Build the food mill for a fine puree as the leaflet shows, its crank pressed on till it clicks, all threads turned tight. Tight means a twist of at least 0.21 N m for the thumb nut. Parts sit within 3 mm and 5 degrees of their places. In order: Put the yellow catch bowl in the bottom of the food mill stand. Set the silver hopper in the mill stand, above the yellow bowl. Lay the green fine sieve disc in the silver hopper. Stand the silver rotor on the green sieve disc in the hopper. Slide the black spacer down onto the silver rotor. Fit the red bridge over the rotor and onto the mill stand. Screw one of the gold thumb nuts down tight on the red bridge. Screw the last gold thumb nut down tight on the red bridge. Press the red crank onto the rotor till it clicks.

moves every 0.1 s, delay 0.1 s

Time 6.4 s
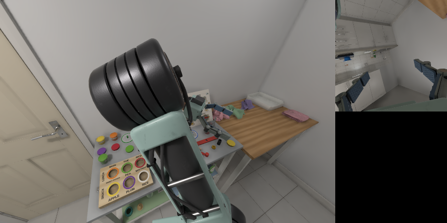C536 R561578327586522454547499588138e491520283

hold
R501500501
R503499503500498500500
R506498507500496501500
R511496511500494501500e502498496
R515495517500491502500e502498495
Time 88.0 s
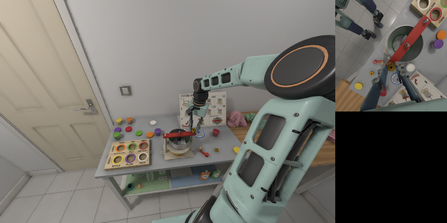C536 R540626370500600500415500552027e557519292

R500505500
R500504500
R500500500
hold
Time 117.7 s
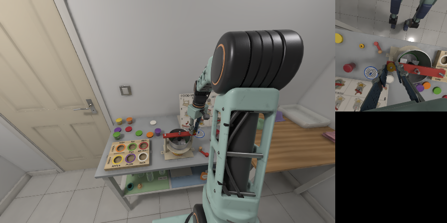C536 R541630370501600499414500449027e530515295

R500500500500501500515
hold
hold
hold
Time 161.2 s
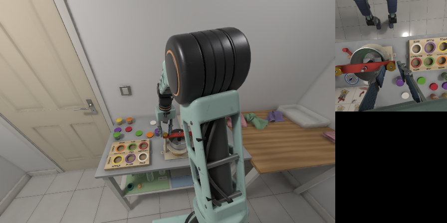C536 R497629365500600500404500471042e511515290

R502480498500498500500
R505482495500496500500
R514491487500488500500
R524500479500479500500
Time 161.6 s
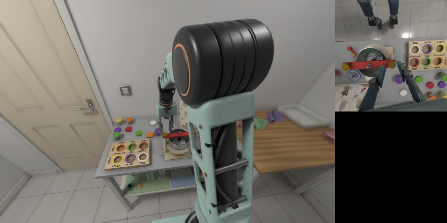C536 R499621364500600500406500466042e514513286

R533505474500471500500
R539507471500466500497
R544509474500465500497
R546510479500465499500
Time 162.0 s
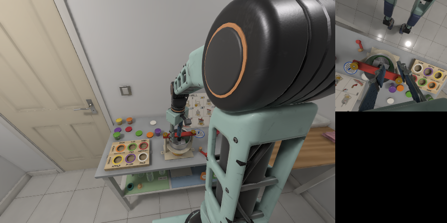C536 R514624352499600500430500428039e522510277

R548513485499464499500
R548516492500463499500
R547521500500463499500
R544525507500464499500
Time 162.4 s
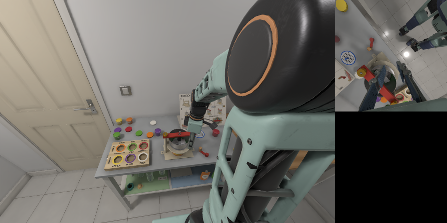C536 R534630346499600500477500403039e527509274

R542528513500464499500
R540530517500464499497
R539530518500464500497
R538530517501466500500
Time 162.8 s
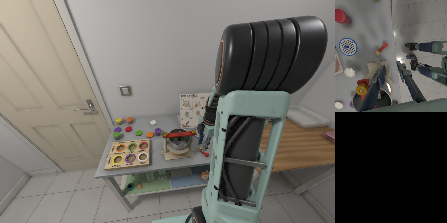C536 R553643352500600499531499405036e528513289

R534529515501468499500
R528527513501472499500
R517522508501483499500
R507517503
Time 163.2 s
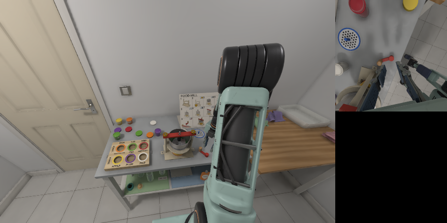C536 R567655358500600499568500427036e537521304

R502509501
hold
hold
hold
